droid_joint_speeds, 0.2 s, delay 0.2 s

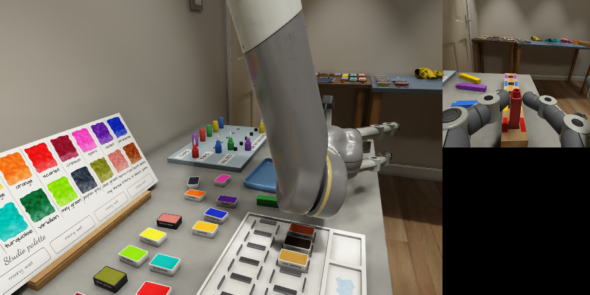R joints -4 78 1 118 -92 94 -105, 263 -225 96, -41 -91 -8, -91 41 2, 16, tips 0 -21 175, 30 100 175, 0 19 178, -30 94 176. Torso joints 878. Base. Camera 465 394 302, 7 -94 -34, -100 -6 -4

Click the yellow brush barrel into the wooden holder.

[0.04, -0.65, 0.16, 0.31, 0.20, -0.03, 0.47, 0.83, 0.000, -0.009, 0.000, 0.000, 0.073, -0.049, 0.000, 0.009, 0.000, 0.000, 0.065, -0.039, 0.000, 0.000, 0.000, 0.00]
